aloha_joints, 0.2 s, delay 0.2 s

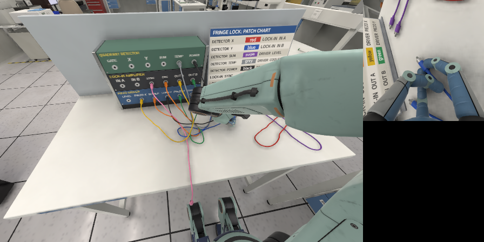R joints -15 -2 119 -62 64 -57, 435 -85 873, 26 -71 -65, -22 62 -76, 19, tips 0 29 108, 12 2 144, -12 2 144. Torso joints 36. Base. Head -9 49. Camera 96 198 1276, 65 -10 -75, -15 -99 0
[-0.270, -0.032, 2.082, -1.090, 1.114, -0.999, 0.13, 0.000, 0.029, 0.108, 0.012, 0.002, 0.144, -0.012, 0.002, 0.144, 0.036, 0.000, 0.000, 0.000, -0.150, 0.851]

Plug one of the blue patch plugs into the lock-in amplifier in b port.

[-0.294, -0.100, 2.087, -1.072, 1.139, -1.071, 0.03, 0.000, 0.029, 0.109, 0.001, 0.002, 0.140, -0.001, 0.001, 0.140, 0.036, 0.000, 0.000, 0.000, -0.153, 0.851]
